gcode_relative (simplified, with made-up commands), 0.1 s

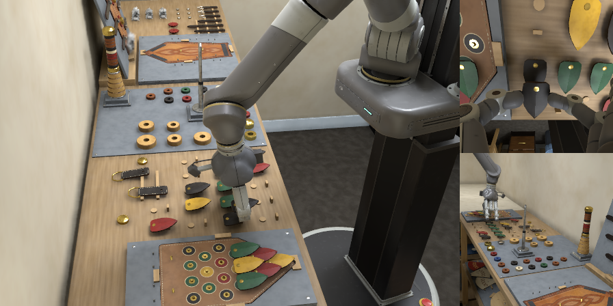R 506 122 58, -16 -2 -99, -21 -98 5, 34, tips 0 -31 158, 30 116 164, 0 27 160, -30 119 162. Base. Camera 864 953 861, -30 -75 -59, -93 36 2

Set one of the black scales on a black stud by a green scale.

G91 G1 X14.5 Y16.7 Z0.0 A0.0 B0.0 C0.0 S30.3
